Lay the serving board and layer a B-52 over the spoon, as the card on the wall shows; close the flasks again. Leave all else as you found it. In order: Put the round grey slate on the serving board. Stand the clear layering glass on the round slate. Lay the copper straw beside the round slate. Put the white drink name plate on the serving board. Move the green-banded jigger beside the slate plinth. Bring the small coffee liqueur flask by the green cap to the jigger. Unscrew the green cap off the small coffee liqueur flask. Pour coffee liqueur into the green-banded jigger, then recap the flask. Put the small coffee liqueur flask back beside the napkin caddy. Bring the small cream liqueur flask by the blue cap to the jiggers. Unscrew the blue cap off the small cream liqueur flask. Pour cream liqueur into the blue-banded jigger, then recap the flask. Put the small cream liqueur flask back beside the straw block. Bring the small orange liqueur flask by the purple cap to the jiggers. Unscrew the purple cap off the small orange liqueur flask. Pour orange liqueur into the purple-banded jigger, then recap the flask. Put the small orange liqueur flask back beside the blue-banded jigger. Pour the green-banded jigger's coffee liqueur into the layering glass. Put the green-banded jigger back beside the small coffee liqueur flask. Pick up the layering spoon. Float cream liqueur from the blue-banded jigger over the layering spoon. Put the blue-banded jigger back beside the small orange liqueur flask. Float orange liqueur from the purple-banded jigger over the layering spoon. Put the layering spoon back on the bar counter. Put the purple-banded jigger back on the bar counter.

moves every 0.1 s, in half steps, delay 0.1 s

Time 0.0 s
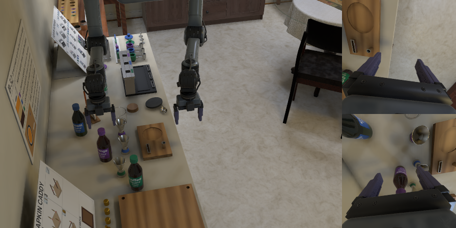C539 R417777580500600500598500519094e405728669 L510780589500600500598500519094e521724679

hold
L495502508499506498500
L489506521498512497500
L478514544499524494500
L465520566498538489500
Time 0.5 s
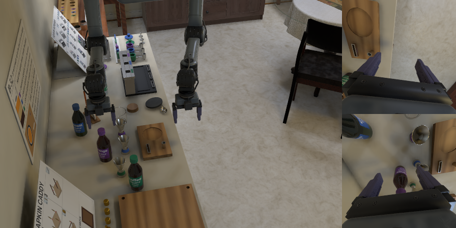C539 R417776580500600500598500519094e405728669 L508782594503600499600497509094e522726683

L455524579500546488500
L449526585501548490500
L445524586501546490500
L445524586502546492500
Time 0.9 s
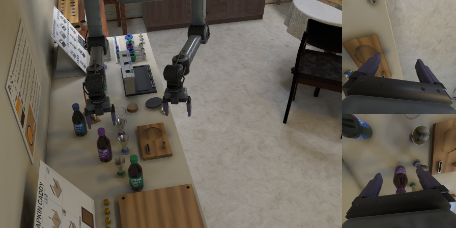C539 R417777580500600500598500519094e405728669 L496787612511599496596489473094e528729696

L446522585505544492500
L446522585505544492500
L445522586505546492500
L445522586506544494500
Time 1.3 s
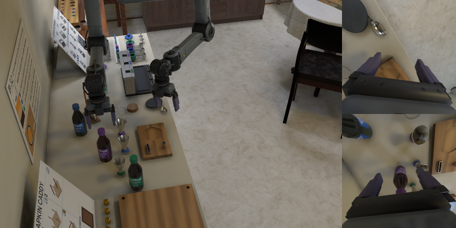C539 R417777580500600500598500519094e405728669 L484792631515599494580484442094e534729703

L446522587507544496500
L448522588507546496500
L453522588509546495500
L458520584510544496500
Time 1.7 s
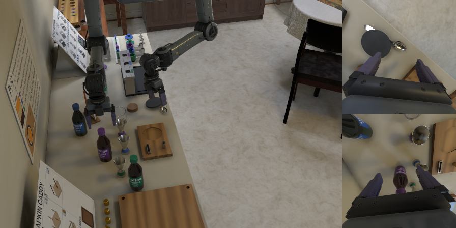C539 R417777580500600500598500519094e405728669 L473797651517598493554485417094e537729704

L466516570508536498500
L477512550504526500500
L488506526503514501500
L496502509
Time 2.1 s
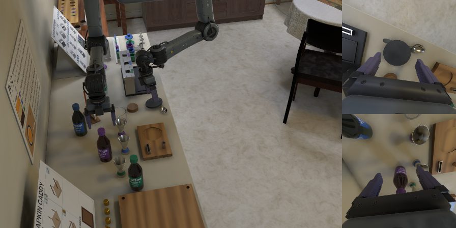C539 R417777580500600500598500519094e405728669 L467800662517598493535488407094e537729704

hold
L499500498500500500500
hold
hold
L502506499
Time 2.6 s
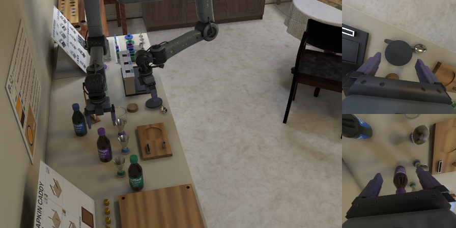C539 R417777580500600500598500519094e405728669 L467800662517598494535488407094e537729705

L502514499499500503500
L504528500499500506500
L508542498499500506500
L508540498499500506500
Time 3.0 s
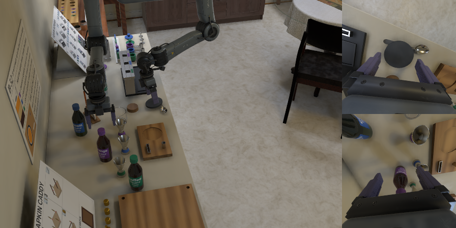C539 R417777580500600500598500519094e405728669 L468806662514599493535488407094e539729703

L505528497
L503516501
L500506500
hold
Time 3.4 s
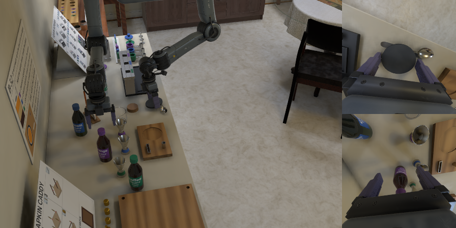C539 R417777580500600500598500519094e405728669 L469810662513599493535488407094e540729702

L500500500500500500476
hold
hold
hold
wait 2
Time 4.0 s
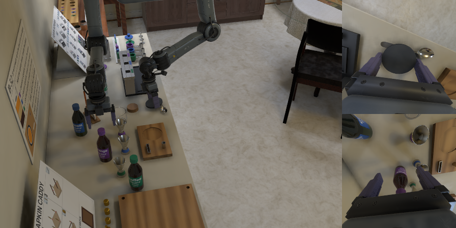C539 R417777580500600500598500519094e405728669 L469810662513599493535488407088e540729702

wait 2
L500486500
L500472496500504500500
L500466469503518501500
L501466441506536501500
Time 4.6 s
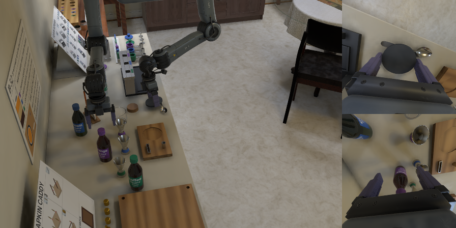C539 R417777580500600500598500519094e405728669 L469806661512599493532489406088e539729703

L499472418508548502500
L498482409510554501500
L499486402508558502500
L500488401507560503500
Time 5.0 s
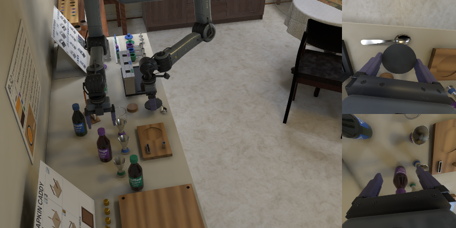C539 R417777580500600500598500519094e405728669 L469801643509600495495496400088e529729698

L501492403507560503500
L499496402507558503500
L499500402505558504500
L501504403505558504500
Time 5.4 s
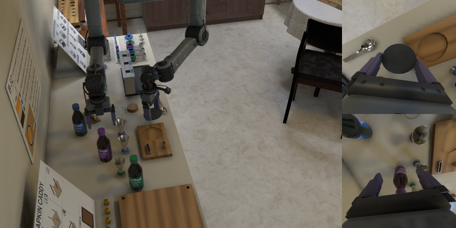C539 R417777580500600500598500519094e405729669 L469800621504600498451500413088e522724679

L500508408505556504500
L498510417503552505500
L500516446500534504500
L503520477501514502500
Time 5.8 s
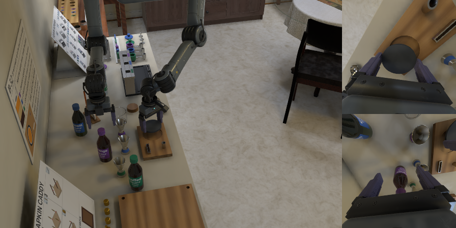C539 R417776579500600500598500519094e405728669 L468802601500600500420500439088e518713659

L502516496500504500500
hold
hold
hold
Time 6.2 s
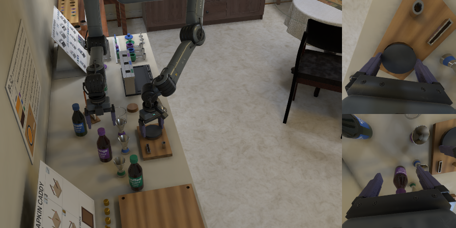C539 R417777580500600500598500519094e405728669 L469805600500600500418500443088e518713658

L500502500
L498506501
L497508502
L498510501
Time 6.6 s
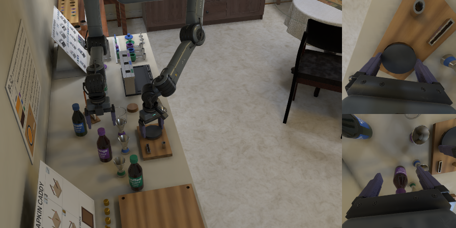C539 R417777580500600500598500519094e405728669 L468806600500600500418500442088e517712658

L500510500
L500508500
L500504500
hold
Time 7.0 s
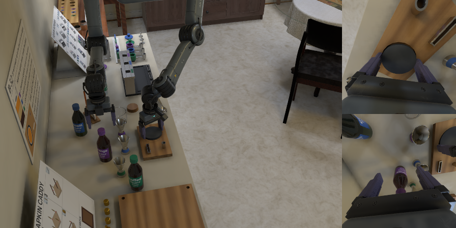C539 R417777580500600500598500519094e405728669 L468808600500600500418500442088e516712658

hold
hold
L500500500500500500510
hold
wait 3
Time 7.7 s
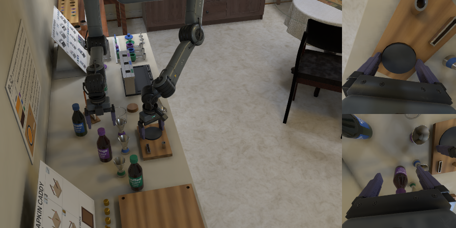C539 R417777580500600500598500519094e405728669 L468808600500600500418500442094e516712658

hold
R504508510496498500500 L500488500
R509516523490494499500 L502472499
R517526546482488497500 L511456498498496504500
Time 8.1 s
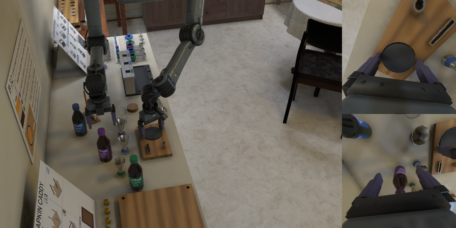C539 R418778582500600496598501521094e405729674 L469805600500600500418500442094e518713658

R521528565476484499500 L525450492496490509500
R522522585481480500500 L556466484493480519500
R519510592491478501500 L578482473489472528500
R520508598504482502500 L591490468488470531500
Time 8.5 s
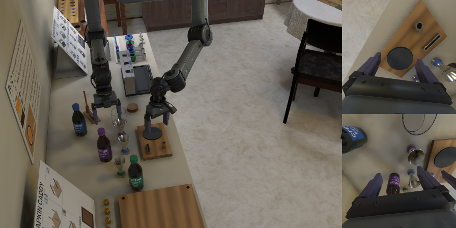C539 R422783599502599483594504535094e399730697 L479797597487599493428485432094e532717665

R521510600514488503500 L588492467489470532500
R518516594519490505500 L584490469492470533500
R518520587521492504500 L579490472494472532500
R515518563515496502500 L559494478496480524500
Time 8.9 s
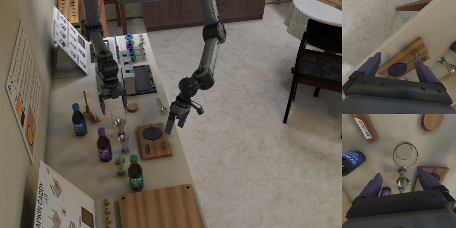C539 R427786620500600496590502543094e395727708 L498795590466592481451466420094e546719674

R510512539510498501500 L537496487498488515500
R501506516 L515498493
hold
R500500500
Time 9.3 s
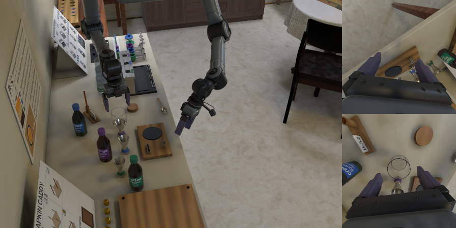C539 R428788626500600500590500544094e394727710 L503794588461589478458462418094e549719675

hold
R500502500
R500512500
R500528500
R500550500
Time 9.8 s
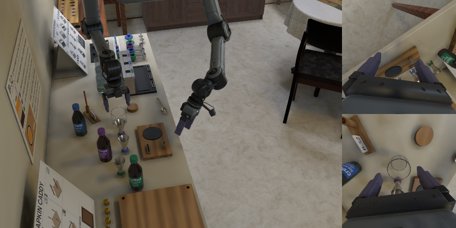C539 R428790626500600500590500544094e394727709 L503794588461590478458462418094e549719675

R499566498
R500556500
R500536500
R499518498
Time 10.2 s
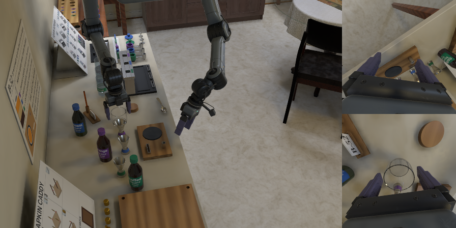C539 R428802626500600500590500544094e395727707 L503794588461590478458462418094e549719675

hold
hold
R499498503500500500468
hold
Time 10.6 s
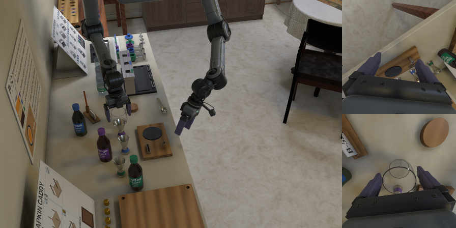C539 R428803625500600500590500544094e395727707 L503794588461590479458462418094e549719675

R500500500
hold
hold
hold
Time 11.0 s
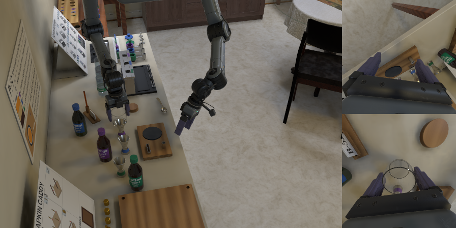C539 R428803625500600500590500544075e395727707 L503794588461590479458462418094e549719675

hold
hold
R500486500
R504470500500498500500
R528458499499482498500
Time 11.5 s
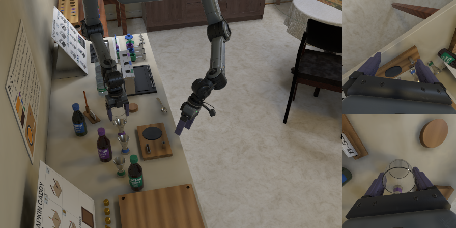C539 R428801626500600500590500544074e395727708 L503794588461590479458462418094e549719675

R557454498499464494500
R580460489499450494500
R590468478498440497500
R591478465496436498500
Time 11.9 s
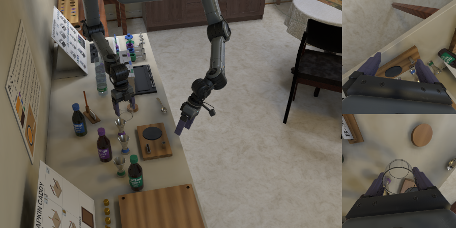C539 R441792624503600499573498569074e397729702 L503794588461590479458462418094e549719675

R589488454496436498500
R580496444498434501500
R571502433499432503500
R560508426500434504500
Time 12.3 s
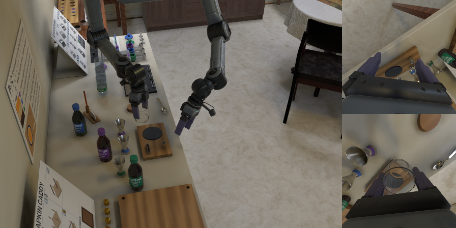C539 R460790613503600499529500596074e408730684 L503794588461590478458462418094e549719675

R546512430500440504500
R525518452499460503500
R509522480498482501500
R501516497
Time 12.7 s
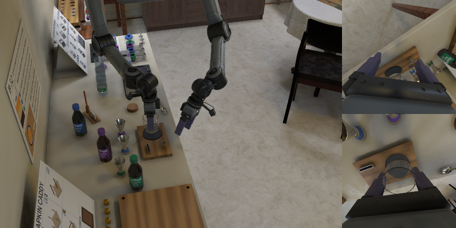C539 R468794600500600500492500600074e413728669 L503794588461590478458462418094e549719675

R500504500500500500500
R501498497
hold
hold
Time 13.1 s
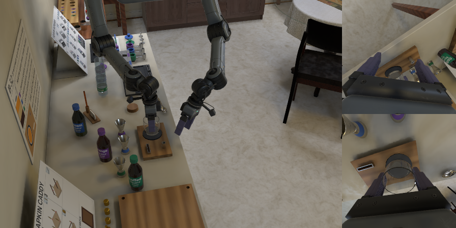C539 R468795600500600500491500600074e413728669 L503794588461590479458462418094e549719675

R502502499
R502506499
R502508499
R500508500
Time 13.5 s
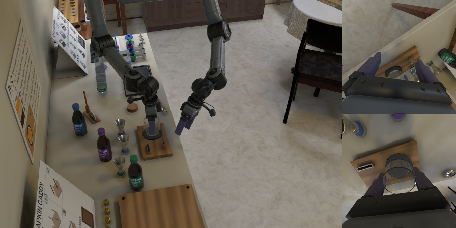C539 R469797600500600500491500600074e413728668 L503794588461590479458462418094e549719675

R500504500
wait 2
R500500500500500500520
hold
R500500500
hold
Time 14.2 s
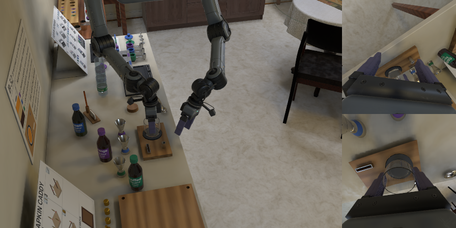C539 R469797600500600500491500600077e413728668 L503794588461590479458462418094e549719675

hold
hold
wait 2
R500488500 L500486504497500499500
R500472500 L502470511495498496500
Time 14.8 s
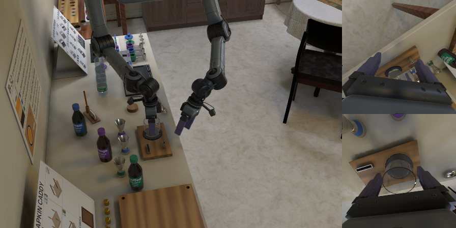C539 R469797600500600500491500600094e413728668 L503794588461590478458462418094e549719676

R501452502 L504446518491498489500
R501436497 L503426528485498483500e520514551
R502428485492502498500 L500418535481498481500e519514558
R505424474482504497500 L497422537480498482500e519508554
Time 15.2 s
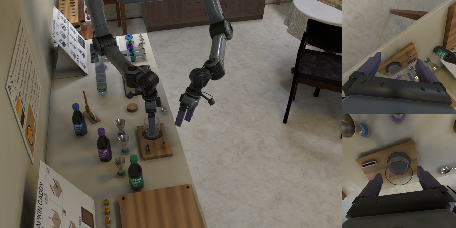C539 R469785599500600499492501600094e415728671 L504780593470590470456459421094e554722686

R508420463472508493500 L496442531484498486500
R511416456465510489500 L496466521490498492500
R509420457466512486500 L499486510
R509426464471512483500
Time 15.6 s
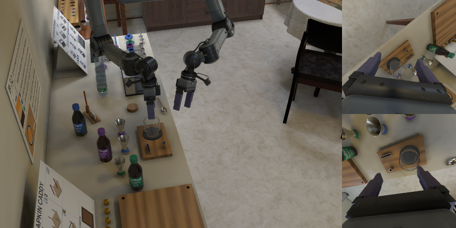C539 R471767591506597476499524597094e407728669 L503769599479589460453455424094e556722693

R508446471479510485500
R504470479487506490500
R500486488
hold
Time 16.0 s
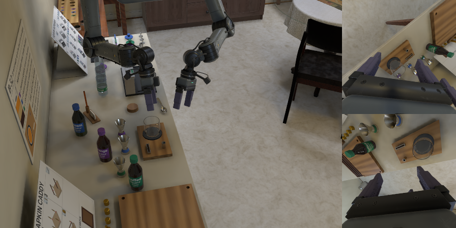C539 R472757585513592462508537593094e402728667 L503769599479589460453455424094e556722693

hold
hold
hold
B497499494
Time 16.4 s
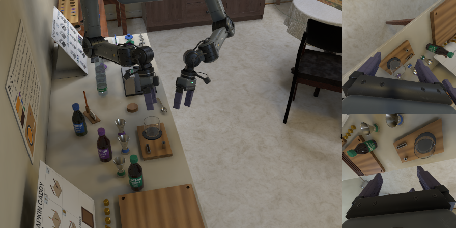C539 R472757585513592462508537593094e402728667 L503769599479589460453455424094e556722693

B491498483
B484496471
B478495460
B473494450
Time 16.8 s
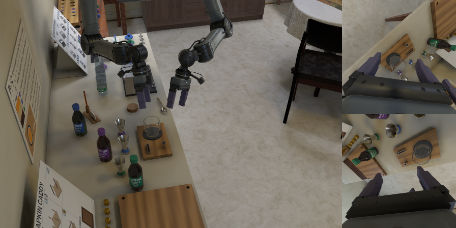C539 R459757591510592461515537592094e397728678 L491769602475589462447455429094e552722691

B469493441
B465492434
B462492430
B460492427
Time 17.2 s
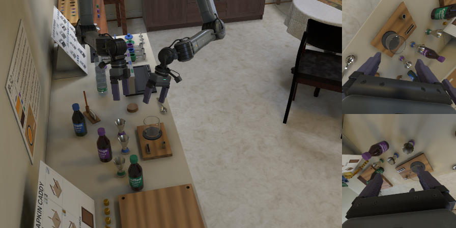C539 R430757608502592460533537587094e386728706 L464769613468589467434455440094e541722688

R503500501 B459492424
B460492425
B462492428
L502498499 B464492432
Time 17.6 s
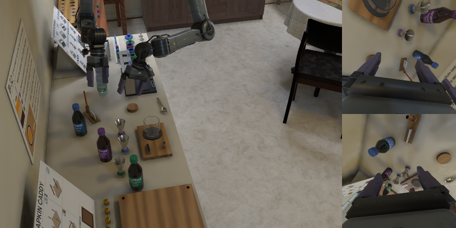C539 R402757635493592461552537577094e382728740 L436769632462589476422455457094e528722688

B467493439
B471494447
B477495456
B483496466
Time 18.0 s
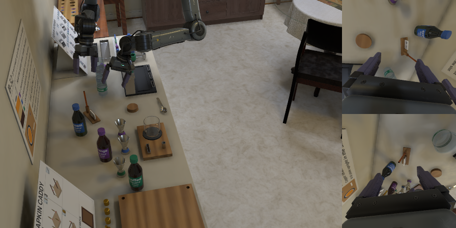C539 R386757659487592462564537567094e384728766 L419769650458589483416455471094e519722689

B488497477
B494498489
hold
hold
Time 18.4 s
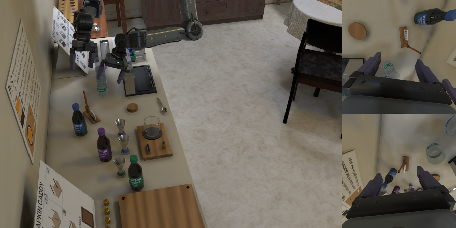C539 R382757666485592463567537564094e384728772 L415769655457589484414455475094e517722690

hold
hold
hold
L493502497507492503460
